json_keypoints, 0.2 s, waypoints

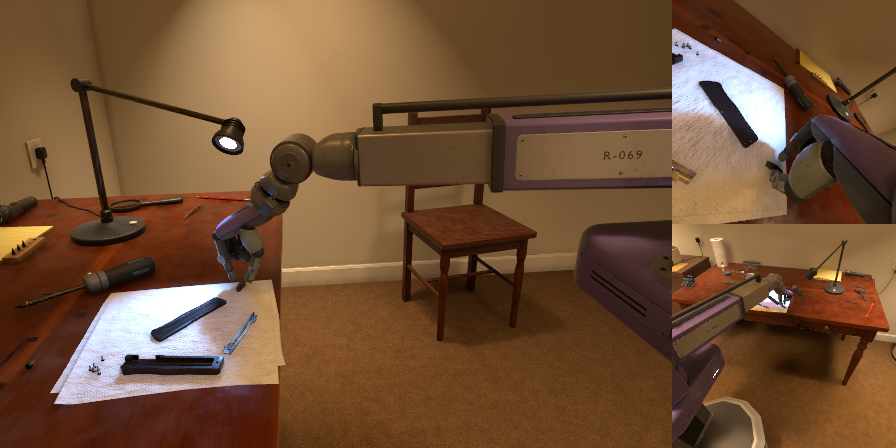R 262 722 788, -1 -3 -100, 36 93 -3, 2, tips 15 33 122, 16 63 122, 6 36 87, -8 31 78, -18 32 70. Camera -491 625 1147, 94 -9 -34, -10 -99 -2
{"arm": {"points": [263.2, 725.5, 908.3, 258.3, 712.1, 788.6, 266.0, 732.5, 788.0], "thumb": [15.0, 32.7, 122.2], "index": [15.9, 63.0, 122.0], "middle": [6.3, 36.2, 86.7], "ring": [-8.4, 31.2, 78.3], "little": [-18.0, 31.8, 70.0]}}

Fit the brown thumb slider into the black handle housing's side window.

{"arm": {"points": [264.8, 724.9, 899.2, 259.9, 711.7, 779.6, 267.5, 731.7, 779.0], "thumb": [15.2, 32.5, 122.2], "index": [15.9, 63.3, 122.1], "middle": [6.3, 35.6, 86.8], "ring": [-8.6, 31.4, 77.3], "little": [-17.5, 32.0, 70.3]}}
